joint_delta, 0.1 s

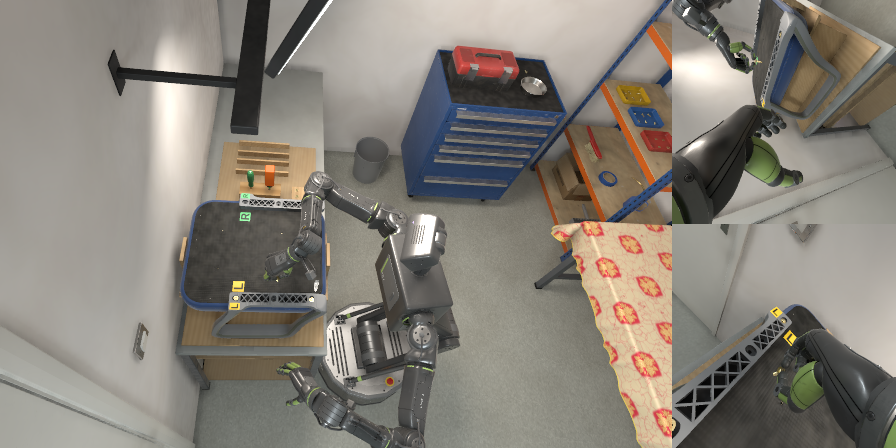R joints 103 31 -78 107 71 -90 66, 493 -64 1095, 1 -1 -100, 99 13 1, 0, tips 18 34 106, 19 55 108, 7 44 68, -10 41 60, -21 40 55. L joints 68 69 -38 102 107 -77 -71, 488 305 1104, 58 0 -81, 2 100 1, 73, tips 15 -3 125, 21 -91 126, 4 -91 125, -13 -91 122, -27 -92 108. Torso joints 391. Base. Camera 567 560 2486, -19 -50 -84, -98 15 13

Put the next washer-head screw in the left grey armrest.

R498428490439480513506499t500502498i500497499m499500500r500500499l500500500 L500500500501500500501499t500501500i500500500m500500500r500501500l500500500 B500500500
